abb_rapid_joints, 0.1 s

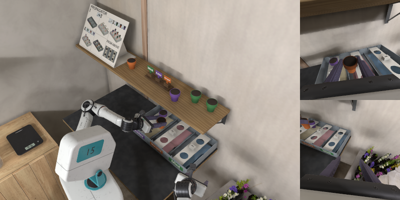R joints 140 70 -102 117 -78 73 28, 483 -251 1059, 65 27 -71, 38 -92 0, 77. L joints 114 47 -90 121 -129 80 78, 581 172 1046, 91 0 -42, 0 -100 0, 57. Torso joints 194. Base. Camera -77 -660 2153, 43 61 -66, 82 -57 -1
T_ROB_R: MoveAbsJ [140.4,69.6,-102.0,116.5,-78.4,73.0,28.1], vmax, fine, tool0;
T_ROB_R: g_MoveTo 76.7;
T_ROB_L: MoveAbsJ [114.4,46.9,-89.6,121.0,-129.2,80.3,77.6], vmax, fine, tool0;
T_ROB_L: g_MoveTo 56.7;
Set_torso [194.2];
Set_base [0.0,0.0,0.0];

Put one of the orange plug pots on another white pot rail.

T_ROB_R: MoveAbsJ [140.4,69.7,-102.0,116.5,-78.4,73.1,28.1], vmax, fine, tool0;
T_ROB_L: MoveAbsJ [110.3,45.0,-91.6,116.7,-134.2,76.5,77.9], vmax, fine, tool0;
T_ROB_L: g_MoveTo 52.2;
Set_base [-0.1,0.0,0.0];
